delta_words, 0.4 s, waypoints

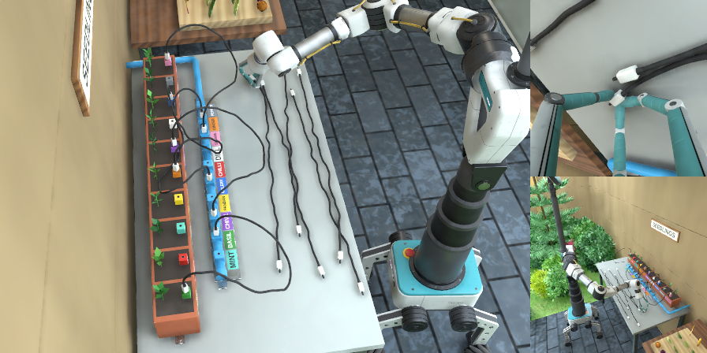R -48 1486 1627, -20 87 44, -72 18 -67, 8, tips 0 -13 198, -1 8 195, -7 7 197. Base. Camera 2294, 0 78 62, 100 0 0

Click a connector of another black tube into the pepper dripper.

R right 1 down 3 tipaway 23 ccw 34 tipright 8 open 35t500532486i473476482m535477478 B500499500
